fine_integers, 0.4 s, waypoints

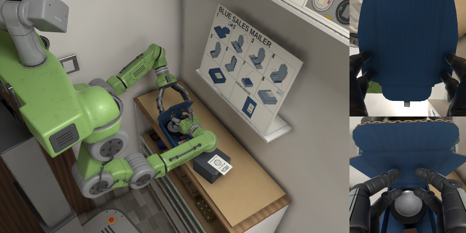R 530 -39 1009, 27 92 -30, 96 -28 0, 22, tips 18 -19 146, 18 18 147, -18 18 146, -18 -18 146. L 541 -3 1036, -22 -74 -64, 96 -28 0, 118, tips 18 67 147, 18 -67 147, -18 -67 147, -18 67 147. Base. Camera -164 -756 2050, 47 50 -73, 73 -69 0
52974,-3938,100853,-16617,-12463,-12238,2174,1817,-1925,14646,1842,1849,14702,-1842,1762,14645,-1842,-1799,14648,54085,-262,103608,19637,14748,-9265,11802,1835,6734,14675,1842,-6668,14669,-1842,-6720,14665,-1842,6672,14665,0,0,0

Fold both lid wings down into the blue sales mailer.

53030,-3847,100762,-16670,-12478,-12187,2216,1892,-2009,14631,1842,1837,14707,-1842,1767,14639,-1842,-1741,14628,53190,-3040,102500,19268,14465,-9675,11805,1835,6726,14679,1842,-6655,14673,-1842,-6631,14680,-1842,6644,14696,11,6,2
